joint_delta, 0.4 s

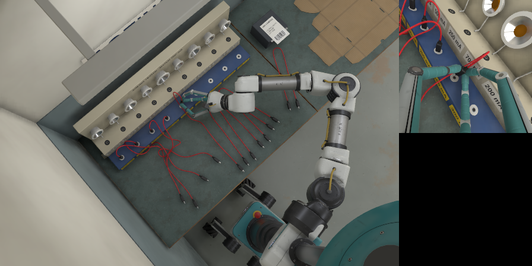R joints 90 69 -88 110 -117 30 -65, 697 -188 93, 74 40 -54, 47 -88 0, 4, tips 0 -15 197, 0 4 198, -6 2 200. Torso joints 231. Base. Camera 381 68 1525, 12 -13 -98, -76 -64 0

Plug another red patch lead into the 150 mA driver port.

R494499502502487493512548t500528489i464475475m543476472 B500500500
